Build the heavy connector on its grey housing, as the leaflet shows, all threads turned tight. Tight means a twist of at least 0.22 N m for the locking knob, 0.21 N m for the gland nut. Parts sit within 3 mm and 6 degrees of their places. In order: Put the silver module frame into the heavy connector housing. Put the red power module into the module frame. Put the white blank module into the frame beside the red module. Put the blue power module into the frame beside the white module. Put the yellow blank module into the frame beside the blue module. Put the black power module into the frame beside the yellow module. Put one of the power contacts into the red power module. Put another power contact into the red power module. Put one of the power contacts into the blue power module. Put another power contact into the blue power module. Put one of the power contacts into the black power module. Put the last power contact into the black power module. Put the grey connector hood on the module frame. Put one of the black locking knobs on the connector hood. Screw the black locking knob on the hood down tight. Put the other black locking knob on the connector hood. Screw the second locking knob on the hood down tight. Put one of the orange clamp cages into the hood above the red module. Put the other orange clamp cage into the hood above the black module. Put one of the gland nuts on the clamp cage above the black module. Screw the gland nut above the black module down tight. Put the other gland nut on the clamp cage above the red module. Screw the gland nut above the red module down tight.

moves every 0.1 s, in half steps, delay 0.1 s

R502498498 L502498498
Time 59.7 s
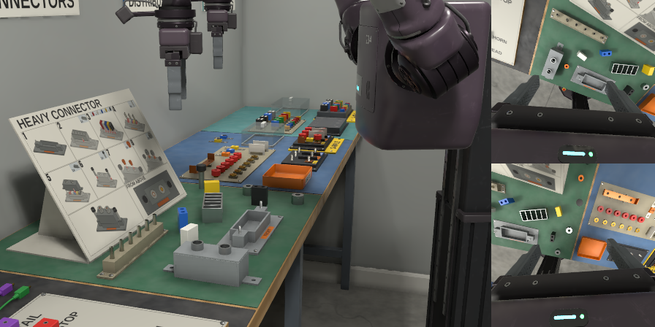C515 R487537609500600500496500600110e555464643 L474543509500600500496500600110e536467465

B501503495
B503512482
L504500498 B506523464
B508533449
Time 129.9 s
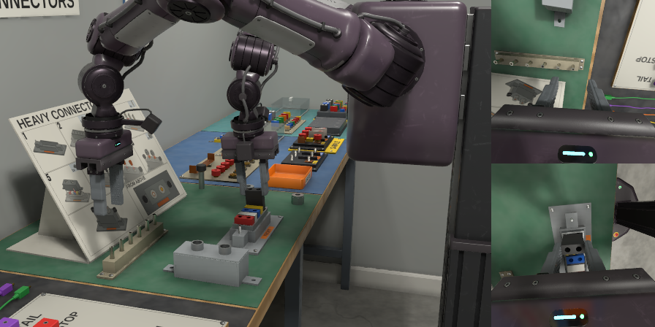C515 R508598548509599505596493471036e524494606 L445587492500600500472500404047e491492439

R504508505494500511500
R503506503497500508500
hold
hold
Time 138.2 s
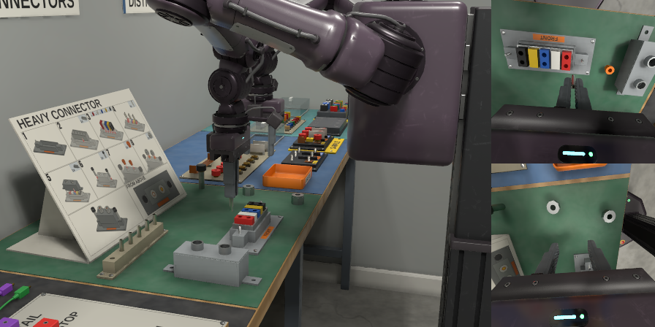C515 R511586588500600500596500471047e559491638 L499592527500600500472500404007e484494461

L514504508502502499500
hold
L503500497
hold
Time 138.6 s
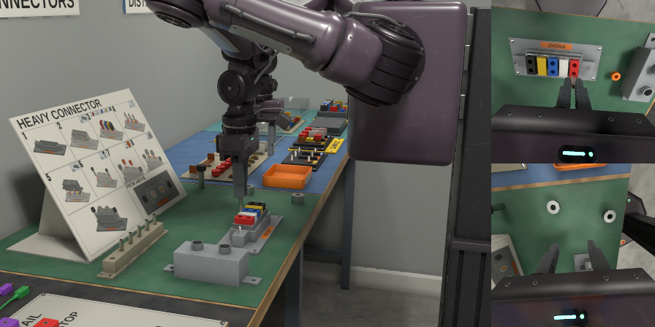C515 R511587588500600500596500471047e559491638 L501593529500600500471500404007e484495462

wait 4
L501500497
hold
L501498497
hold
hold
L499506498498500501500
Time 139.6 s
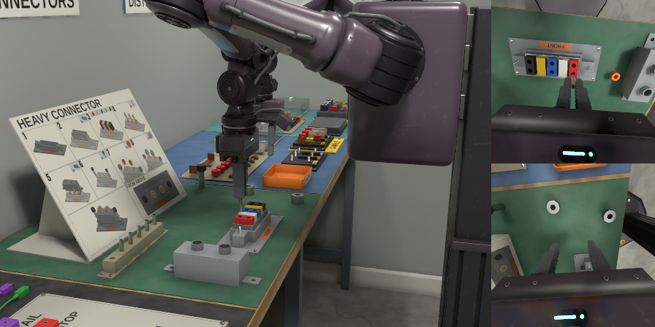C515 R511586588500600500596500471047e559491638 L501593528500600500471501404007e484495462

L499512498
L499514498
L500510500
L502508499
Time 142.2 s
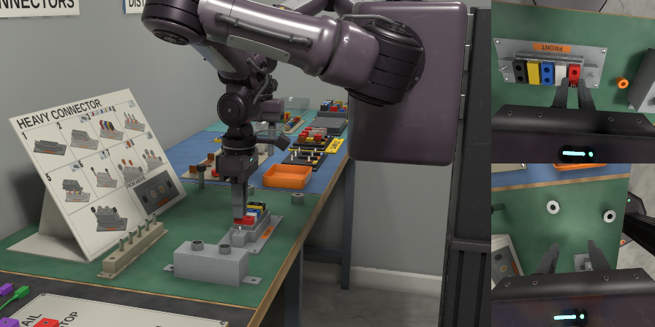C515 R511587588500600500596500471047e559491638 L501603528500600499471499404015e482501466

hold
hold
hold
hold
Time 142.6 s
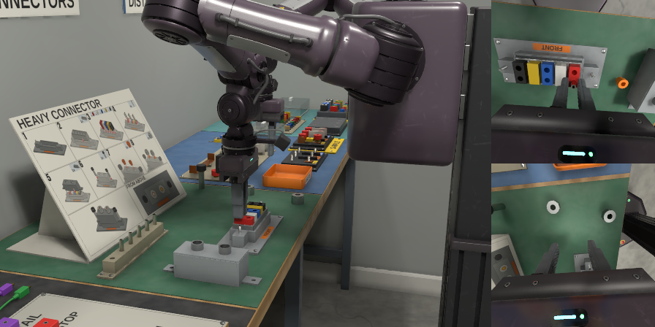C515 R511586588500600500596500471047e559491638 L501603528500600499471499404015e482501466

L501478497
L498460494502500499506
L476462483
L448472471500500500500
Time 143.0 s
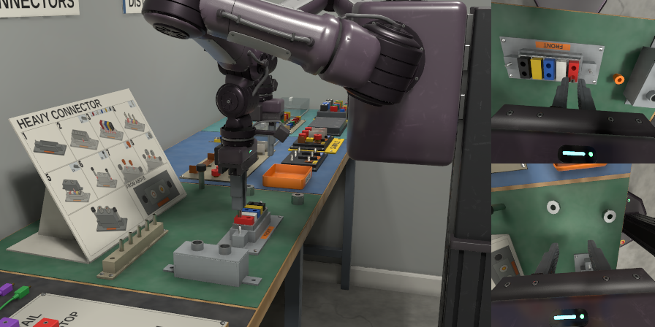C515 R511586588500600500596500471047e559491638 L498597527500600500471500404015e483498461

L422486457e510488449
L408498450e510494447
L403504447e509502450
L402508445
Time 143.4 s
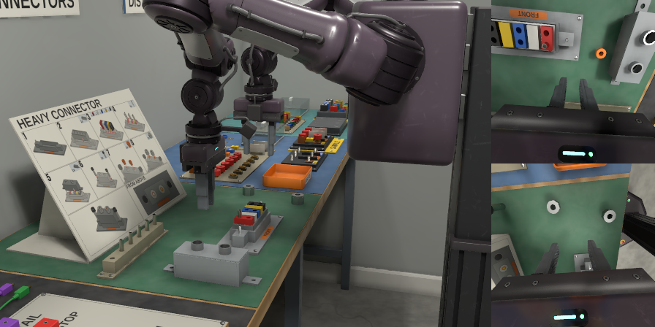C515 R511587588500600500596500471047e559491638 L479596517501600500471500404021e485497449

L403510447
L405510448
L416510453
L429510461
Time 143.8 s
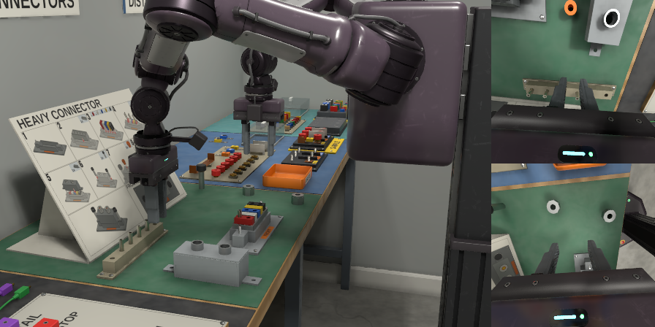C515 R511586588500600500596500471047e559491638 L458598506501600500471500404021e486499444

L444508470501500502500
L457506478
L475502484
L488500492
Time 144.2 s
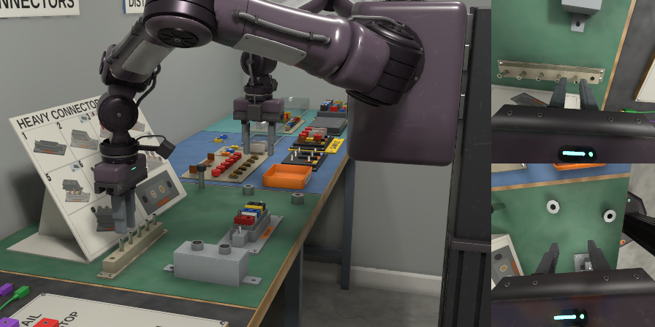C515 R511586588500600500596500471047e559491638 L448600500501600500471501404021e486500444

L494500496
hold
hold
hold
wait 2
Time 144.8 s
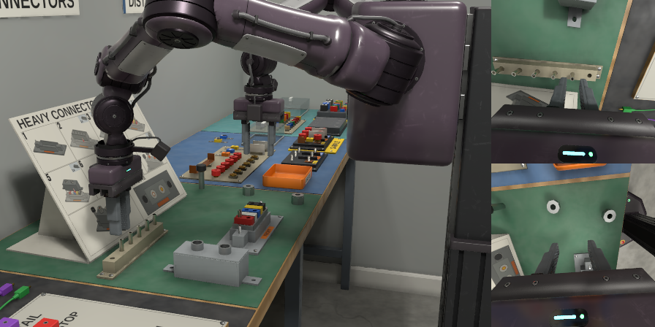C515 R511586588500600500596500471047e559491638 L447600500500600500471500404021e486501444

L504498500
hold
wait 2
L503508501
L503520501
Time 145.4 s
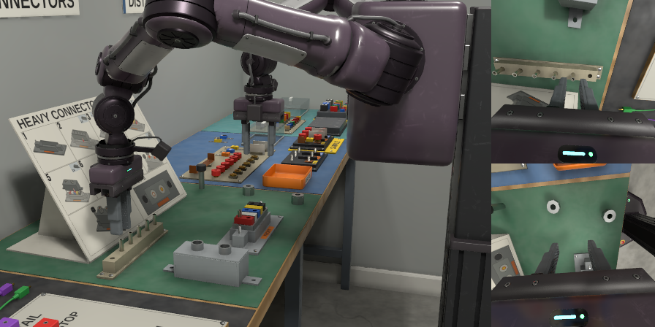C515 R511586588500600500596500471047e559491638 L447600500500600500471500404021e486500444

L502528499e491524505
L502528499e491530504
L501520497e494516507
L502510499e497504508
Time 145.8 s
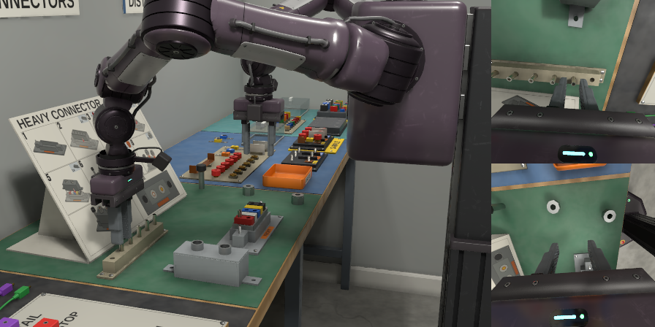C515 R511586588500600500596500471047e559491638 L447606500501600500471500404021e484505444

Le498504505
hold
hold
L502498499501500502479
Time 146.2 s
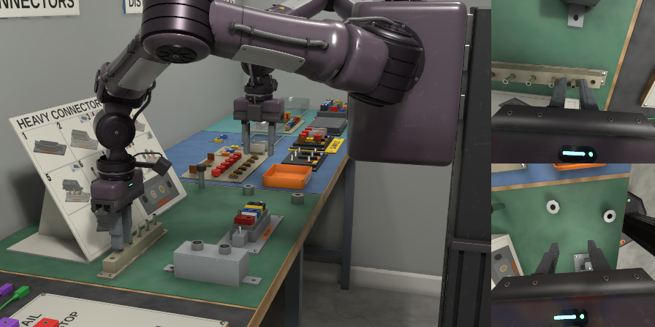C515 R511586588500600500596500471047e559491638 L447607500500600500472500404021e484505444

hold
hold
hold
hold
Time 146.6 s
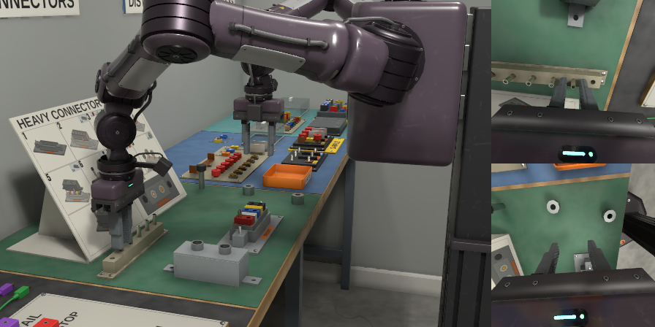C515 R511586588500600500596500471047e559491638 L447607500500600500471500404021e485505444

hold
hold
hold
L502486499
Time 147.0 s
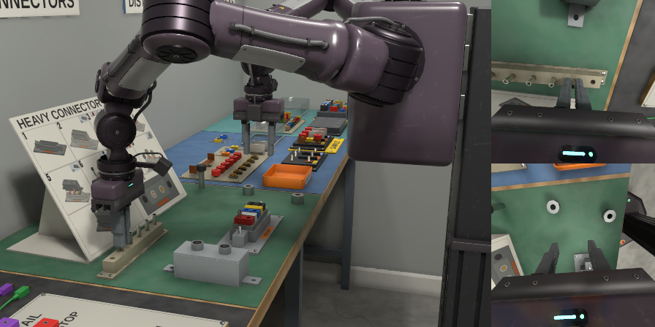C515 R511586588500600500596500471047e559491638 L447607500500600500472500404007e485505444

L502474499
L502464499
L506458500
L527458509
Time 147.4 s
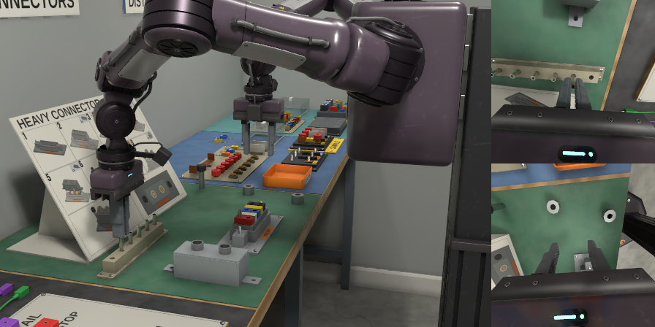C515 R511586588500600500596500471047e559491638 L447601501499600501472500404007e485503443

L553464520
L572466532
L588468539
L593472542499500498500
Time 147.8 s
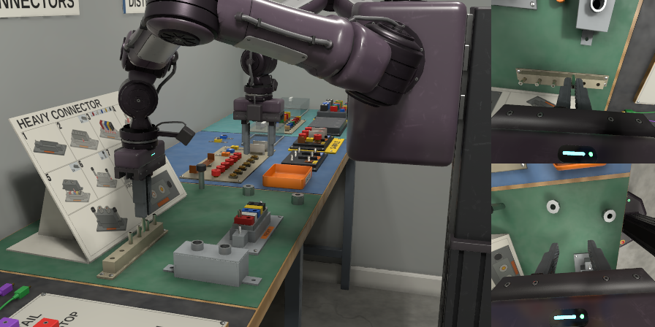C515 R511586588500600500596500471047e559491638 L462593507499600501472500404007e487499441

L593476542e498482522
L595478541e500472534
L595480541e502466540
L597486542e499474543
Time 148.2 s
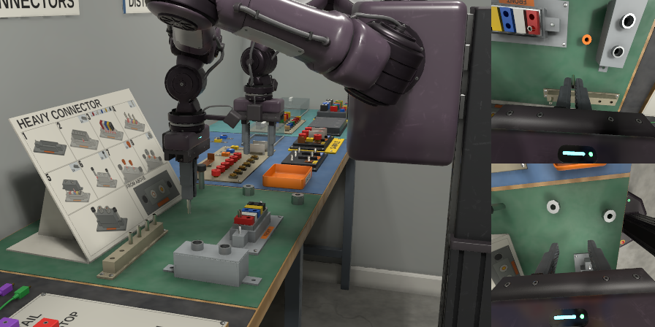C515 R511586588500600500596500471047e559491638 L480588515500600500472500404007e487495445

L595492541
L585502536
L569510529
L551518521
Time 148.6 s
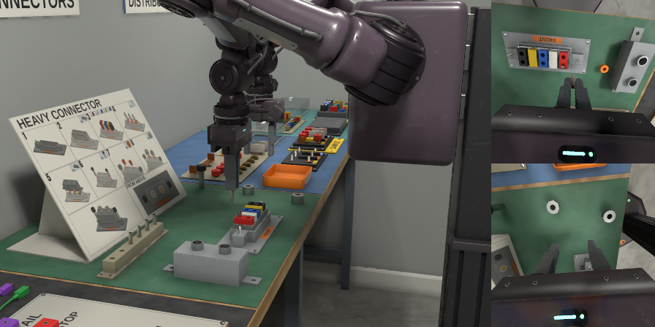C515 R511586588500600500596500471047e559491638 L499588524500600500472500404007e486491455

L535524512
L517520506
L507514502
L502506499
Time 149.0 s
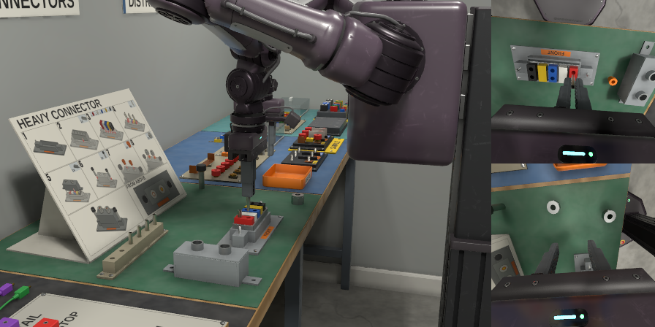C515 R511587588500600500596500471047e559491638 L505593527500600500472500404007e484494463

hold
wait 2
L501500497
L500500496
hold
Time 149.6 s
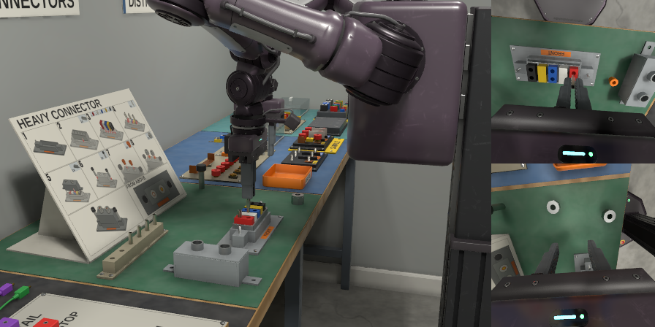C515 R511586588500600500596500471047e559491638 L505593527500600500472500404007e484494462

hold
hold
L501506497
L503512497
L503512497
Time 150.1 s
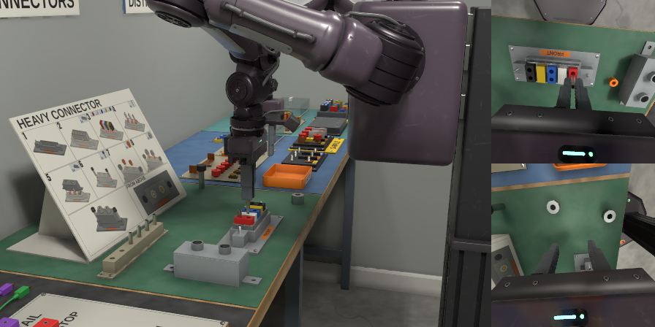C515 R511586588500600500596500471047e559491638 L505594527500600500472500404007e484495463

L502510499
L502510499
L501508497
L501504497
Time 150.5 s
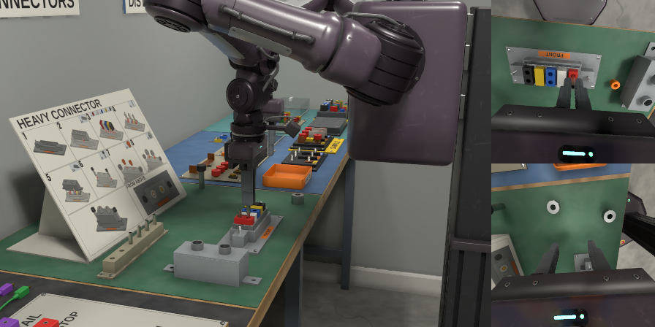C515 R511586588500600500596500471047e559491638 L505597527500600500471500404007e484496463

hold
hold
L501510497
L501520497
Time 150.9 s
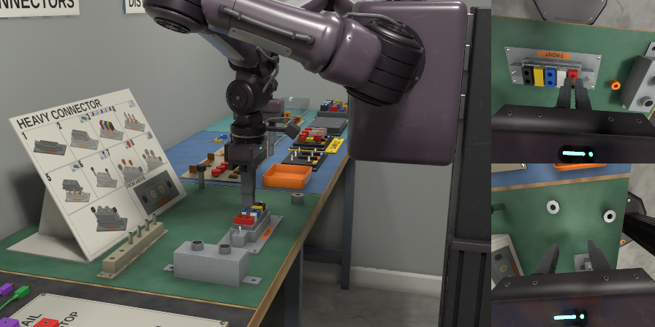C515 R511586588500600500596500471047e559491638 L505597527500600500472500404007e483497463

L502524499
L502522499e497508510
L502516499
L501508497
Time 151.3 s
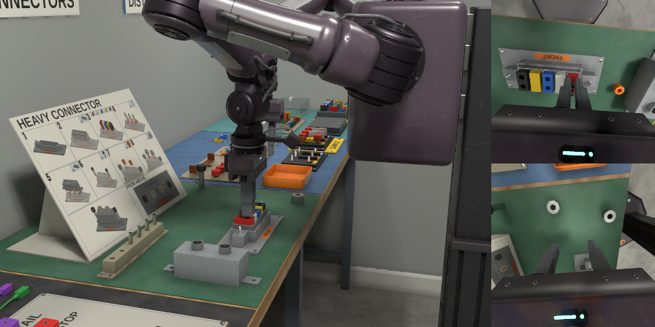C515 R511587588500600500596500471047e559491638 L505603527500600500471500404007e482499465

hold
hold
L501500497500500500510
L501500497500500500508
hold
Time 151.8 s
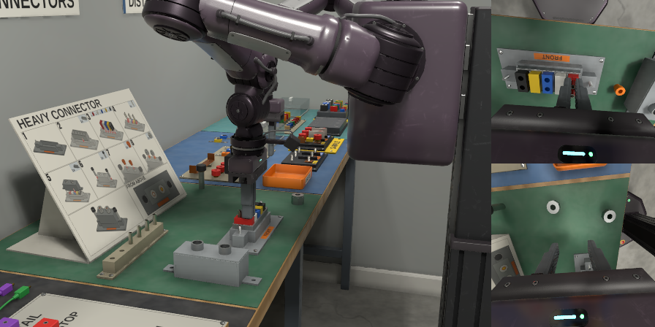C515 R511586588500600500596500471047e559491638 L505603527500600500471500404007e482500465

hold
hold
hold
hold
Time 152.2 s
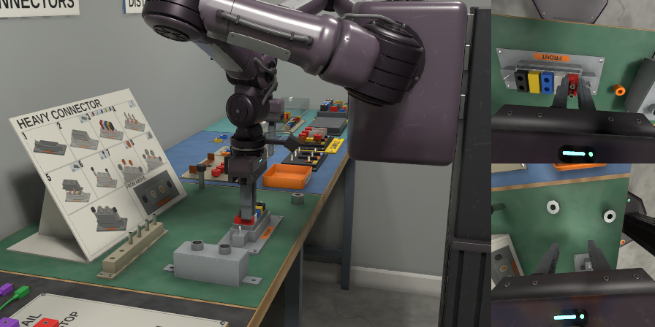C515 R511587588500600500596500471047e559491638 L505603527500600500471500404015e482500465

hold
hold
hold
hold
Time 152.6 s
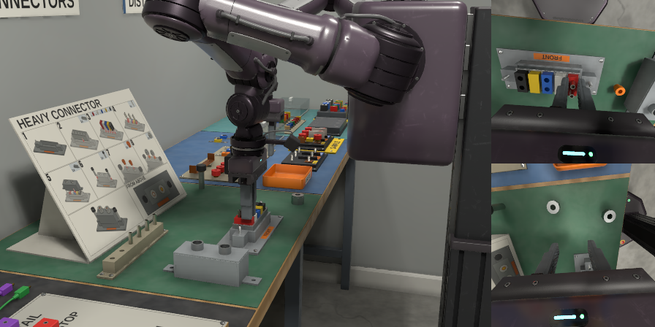C515 R511586588500600500596500471047e559491638 L505603527500600500471500404015e482500465

hold
hold
R507500512 L502480499
R511500530 L499462496501500502506
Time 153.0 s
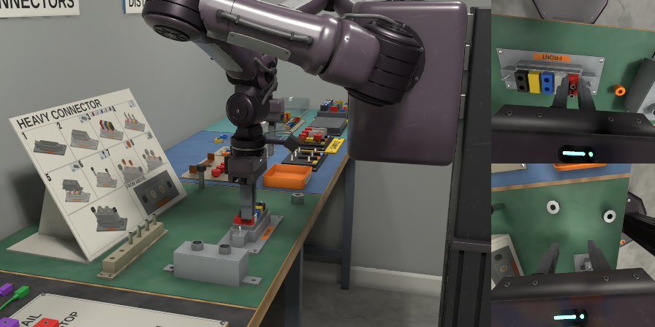C515 R511587588500600500596500472047e559491638 L505603527500600500471500404015e482500465

R515498539e534506515 L477460490
R515498539 L448472481
R511498528 L421486472
R504500516 L403498464
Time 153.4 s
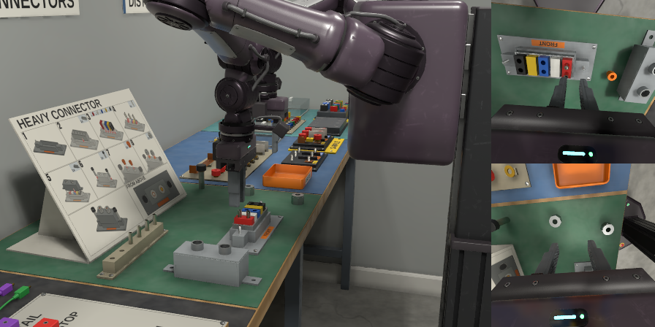C515 R514587597500600500596500472047e568494642 L494595524499600500471500404021e484496456

R502500506 L396504463
L398508464e505502479
L401510465
L402510467
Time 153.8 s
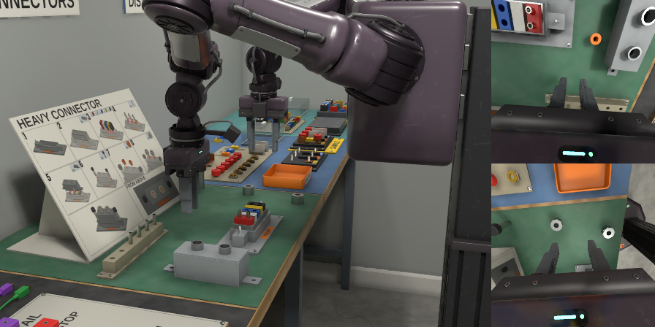C515 R514587598500600500596500472047e569494642 L474597517500600500471500404021e485496450

L412510467500498500500
L425510471
L441508480
L456506485
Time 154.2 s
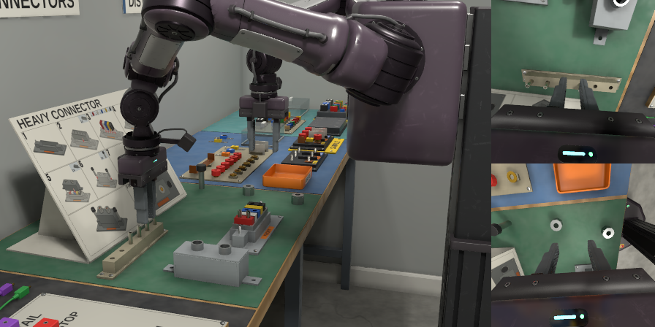C515 R514587598500600500596500471047e569494642 L454600510500600500472501404021e485499449

L473502491
L487500494
L494500496
hold
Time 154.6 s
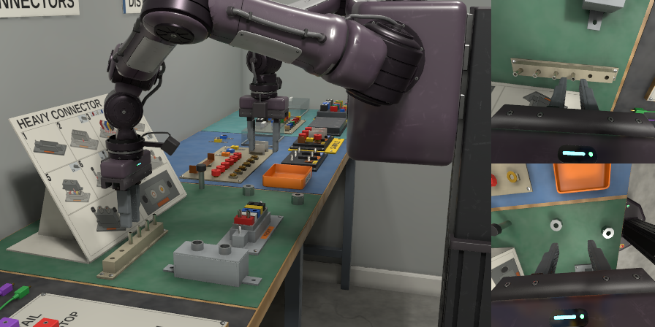C515 R514587598500600500596500471047e569494642 L449600509500600500472500404021e485499450

hold
hold
L504510500
L504522500
L502528499
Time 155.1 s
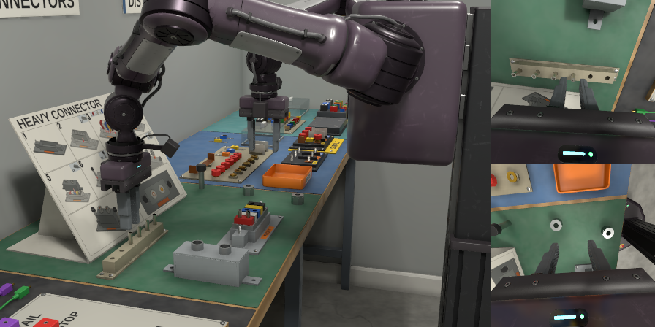C515 R514587598500600500596500471047e569494642 L450602509500600500472500404021e484500450

L499528498e491528505
L501520497e493526503
L504508499
L502500499
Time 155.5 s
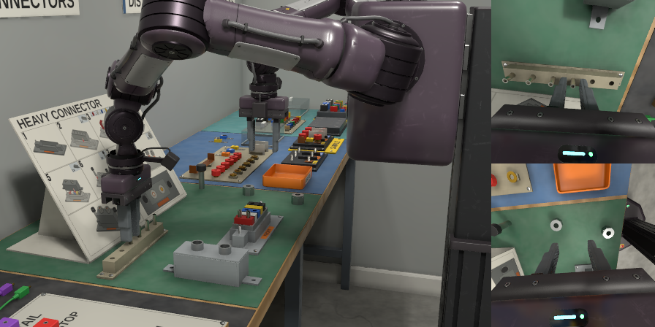C515 R514587598500600500596500471047e569494642 L449607509500600500472500404021e483505450

hold
L502500499498500501479
hold
L501498497500500500500
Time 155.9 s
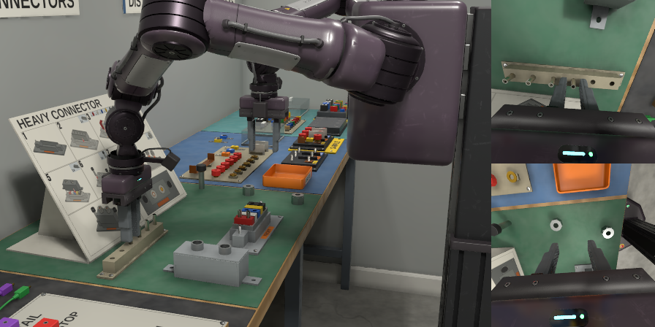C515 R514587598500600500596500471047e569494642 L449607509500600500472500404021e483505451

L501498497
hold
hold
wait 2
L504486499
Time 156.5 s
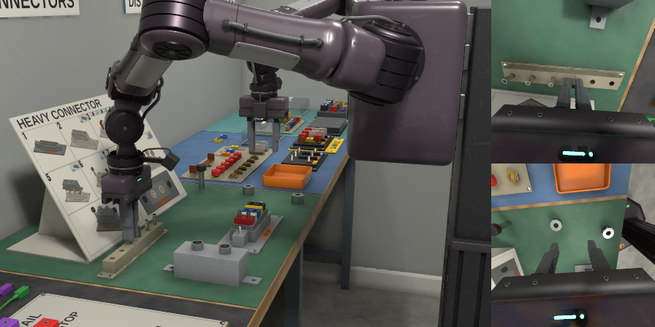C515 R514587598500600500596500471047e569494642 L449607509500600500472500404007e483505450

L504474499
L502464499
L507458502
L529462515
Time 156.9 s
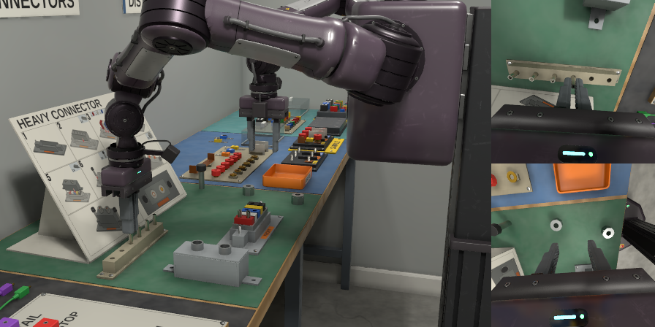C515 R514587598500600500596500471047e569494642 L450601509500600500472500404007e484501449

L558470529
L582476541
L597480551
L602484555
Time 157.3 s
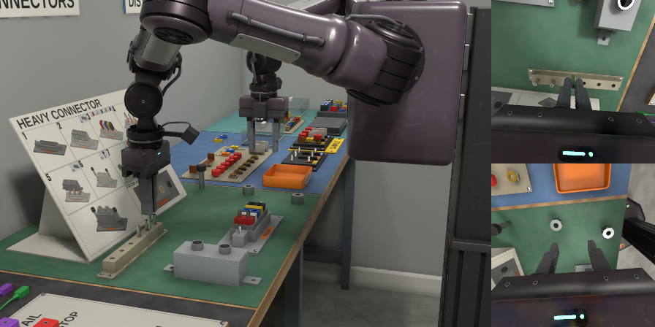C515 R514587598500600500596500471047e569494642 L463595516499600500472500404007e484499451

L602488553e496490540
L602490553e496490551
L599490552e495494555
R501498497 L591492547
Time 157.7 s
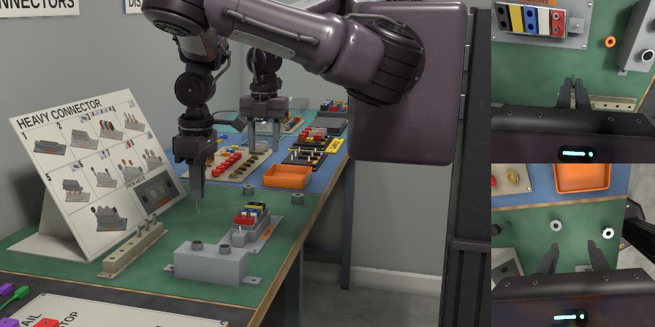C515 R514587598500600500596500471047e569494642 L483593527499600500472500404007e484497458

L579496538
L561500530
L545502521
L530504512
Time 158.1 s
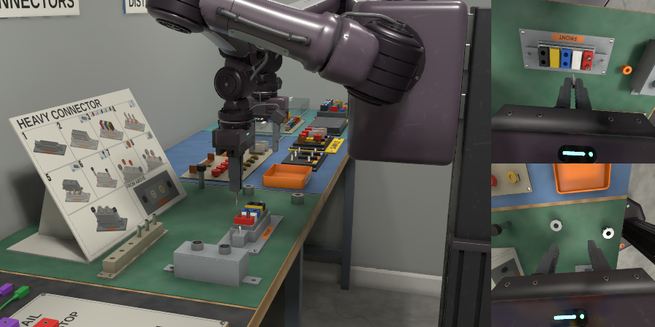C515 R514587598500600500596500471047e568494642 L500592537500600499472499404007e483497470

L517506506
hold
hold
hold
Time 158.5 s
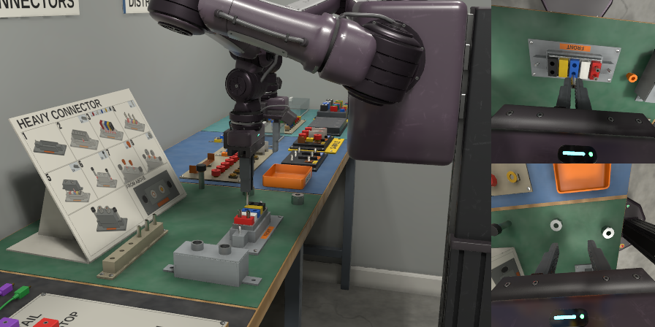C515 R514587598500600500596500471047e568494642 L504593539500600500472500404007e483498473

hold
hold
L501504497500502500500
L500510496
L500512496499500498500
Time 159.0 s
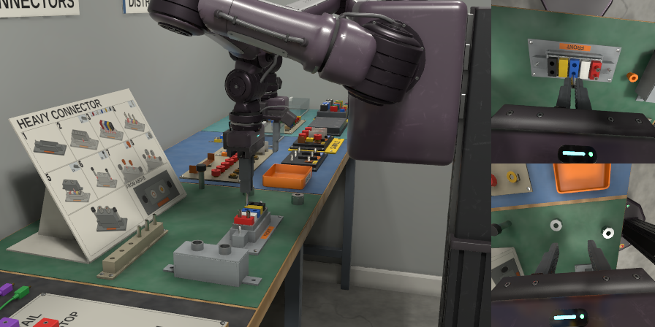C515 R514587598500600500596500471047e568494642 L504594539500600500471500404007e483498473

L501510497
L503510497
L503508497
L501504497
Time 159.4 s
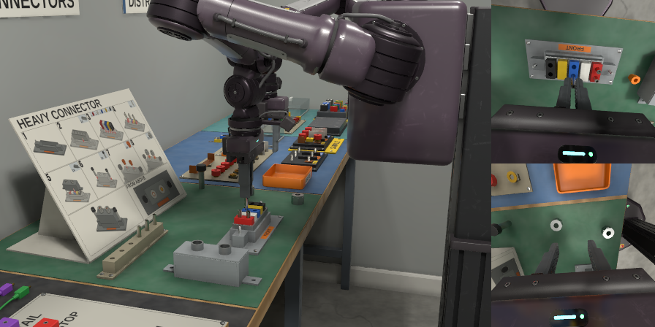C515 R514587598500600500596500471047e568494642 L504597539501600499472500404007e483500474

hold
hold
L501510497
L501520497
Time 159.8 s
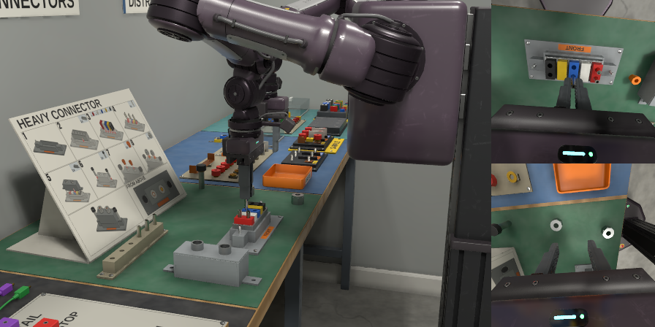C515 R514587598500600500596500471047e568494642 L504598539501600499472500404007e482501474

L501524497
L502522499
L502516499
L503508497
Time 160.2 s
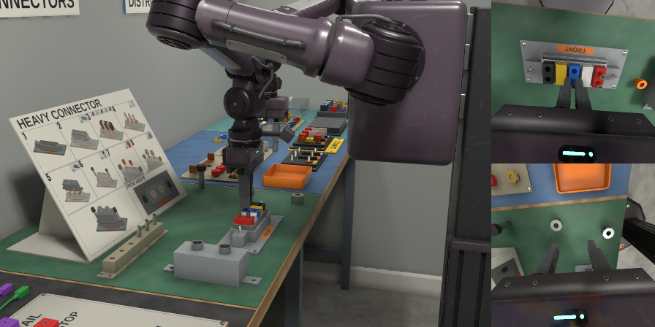C515 R514587598500600500596500471047e568494642 L504602539501600499472500404007e482503475

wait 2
L501500497
hold
L501500497500500500510
L501500497501500502508
